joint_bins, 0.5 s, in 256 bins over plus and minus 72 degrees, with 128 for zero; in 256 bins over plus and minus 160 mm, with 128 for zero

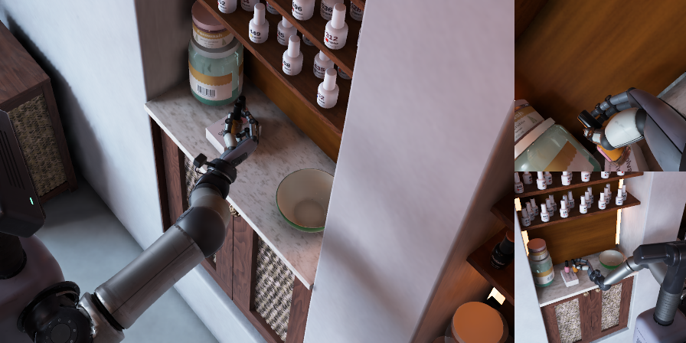R joints 106 1 33 84 -19 68 69, 637 113 122, 47 86 18, 87 -49 9, 13, tips 12 26 104, 20 53 105, 5 50 105, -8 36 47. Torso joints 782. Camera -75 -774 1587, 37 42 -83, 78 -63 3

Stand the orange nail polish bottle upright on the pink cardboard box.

115 113 136 113 147 156 107 1 128 128 129 128 127 127 128 128 128 128 129 128 128
